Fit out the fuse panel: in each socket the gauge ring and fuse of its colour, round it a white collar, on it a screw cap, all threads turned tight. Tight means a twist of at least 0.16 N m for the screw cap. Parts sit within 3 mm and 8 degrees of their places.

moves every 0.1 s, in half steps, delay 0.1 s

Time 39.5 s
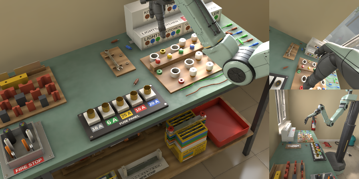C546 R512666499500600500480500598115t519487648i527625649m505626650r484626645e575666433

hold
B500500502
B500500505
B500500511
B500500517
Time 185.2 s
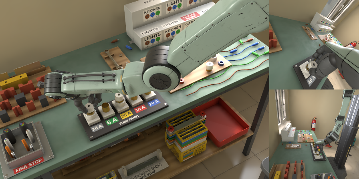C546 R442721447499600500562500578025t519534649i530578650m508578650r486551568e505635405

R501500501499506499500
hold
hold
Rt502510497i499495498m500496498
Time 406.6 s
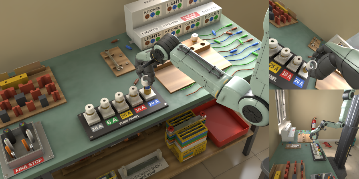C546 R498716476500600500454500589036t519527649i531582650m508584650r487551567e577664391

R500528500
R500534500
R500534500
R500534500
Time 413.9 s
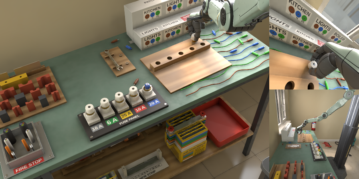C546 R561732567500600500483500598025t520534648i531578650m508579650r487548575e573638460

R500468500r500500497
R500456500t502515496i498492498r500501497
R500460500r500501497
R500476497t502516496i499491498r500501497
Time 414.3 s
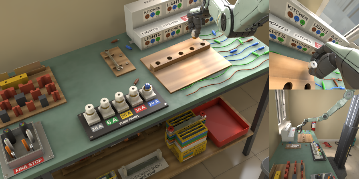C546 R561724567500600500483500598025t520534649i531578650m508578650r487549571e573642456

R500488500i499491497m500493497
Rr500501498
hold
hold
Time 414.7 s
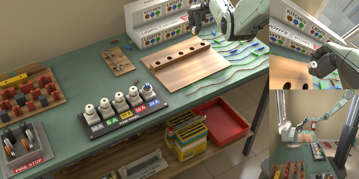C546 R561722567500600500483500598025t520534649i531577650m508578650r487550568e573642455

R499494499r500502499
R497484497500496500500
R493464490500484500500
R487444479500474500500
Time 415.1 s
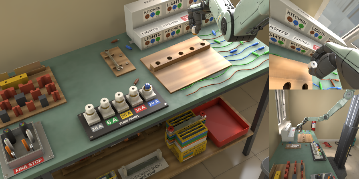C546 R560719566500600500480500598025t520534649i531577650m508578650r487552567e574643453

R473432464500464500500
R463430449500458500500
R455446436500454500500
R449466428497450500500
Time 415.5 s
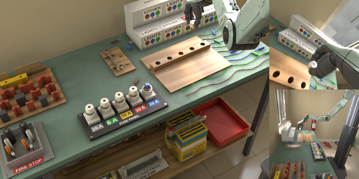C546 R554705558500600501454499589025t520534649i531577650m508578650r487552567e574649445

R445484424496450502500
R444496423499450501500
R444502423499450501500
R444500423497450500500
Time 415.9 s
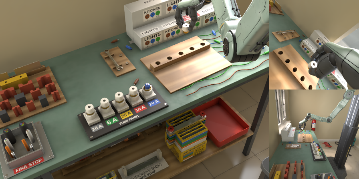C546 R543702541500600501424500565025t520534649i531577650m508578650r487552567e573653438

R444500423497450500500
R444500423496450502500
R442502421496450502500
R444500423499450501500
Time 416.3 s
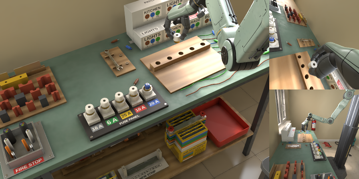C546 R531702523501600500406501533025t520534649i531577650m508578650r487552567e570655433

R445500421499450501500
R445500421497450500500
R444502423497450500500
R442502421499450501500
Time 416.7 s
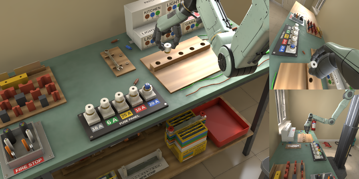C546 R519702506501600501400501496025t520534649i531577650m508578650r487552567e567656429

R444500420499450501500
R445500421497450500500
R448500427497450500500
R450502434497450500500
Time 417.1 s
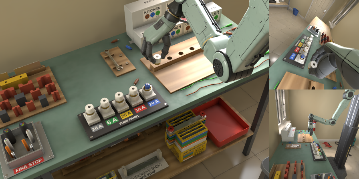C546 R508702489500600501409501459025t520534649i531577650m508578650r487552567e562657426

R459510445497452500500
R470522459499452501500
R481540474499454501500
R490550485497458500500
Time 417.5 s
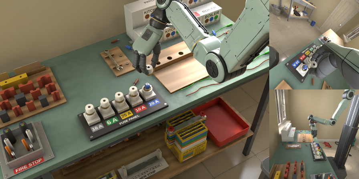C546 R500706478500600501430500429025t520534649i531577650m508578650r487552567e556655428

R496538496497468500500
R500520500500478500500
R500506500501488501500
hold
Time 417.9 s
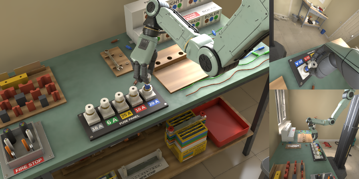C546 R499713477500600500447500415025t520534649i531577650m508578650r487552567e553653431

hold
R500500500
hold
hold
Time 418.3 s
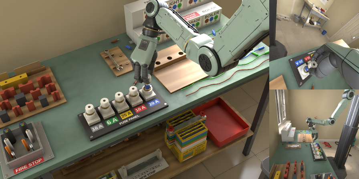C546 R499713476500600500448500415025t520534649i531577650m508578650r487552567e553653431

hold
R500504500
R501510501
R501516501
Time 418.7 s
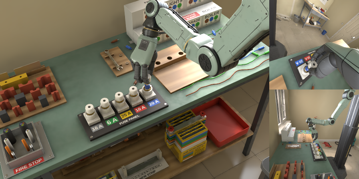C546 R499714476500600500448500415025t520534649i531577650m508578650r487552567e553653431

R500522503
R499526501
R500524500
R500518500
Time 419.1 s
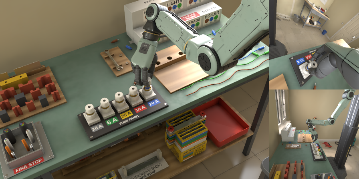C546 R499719477500600500448500415025t520534649i531577650m508578650r487552567e553653432

R500510500500504500500
R500506500500518500500
R503502500500538500500
R501502499500566500500
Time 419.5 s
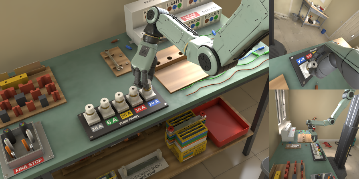C546 R499721477500600500440500420024t520534649i531578650m508578650r487552567e555655429

R501504499501586499500
R501502499500592500500
R501502499501590501500
R500504497501584501500
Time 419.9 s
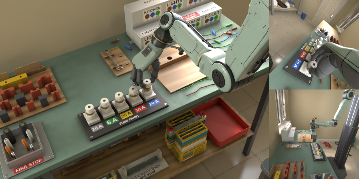C546 R499721477500600499404500471024t519534649i531578650m508579650r487552567e566661412

R500502497501576501500
R500502497500572500500
R500502497500566500500
R500502497503560500500
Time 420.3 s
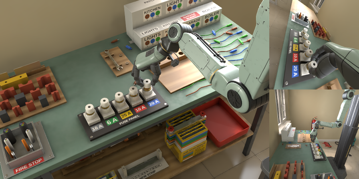C546 R499721476500600499404501527024t519534649i531577650m508579649r487552567e572663397

R500502497503558500500
R499502499501554501500
R499502499500552500500t504516496m500493498
R499502499500550500500
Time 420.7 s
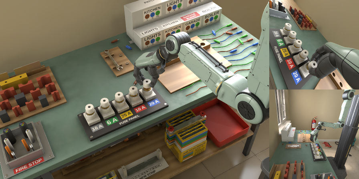C546 R499721476500600500423500564024t519534649i531577650m508579649r487552567e576664391

R499502499500550500500
R499502499501550499500
R499502499501550499500
R499502499500552500500
